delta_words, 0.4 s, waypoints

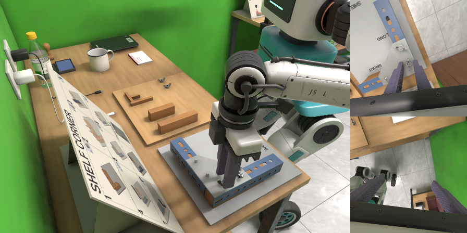R 89 252 1228, 0 100 0, -11 0 99, 128. L 112 460 357, 0 100 0, 23 0 -97, 27. Base. Camera 548, 0 63 78, 100 0 0

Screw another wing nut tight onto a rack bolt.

R right 0 L up 8 ccw 54 B500500500
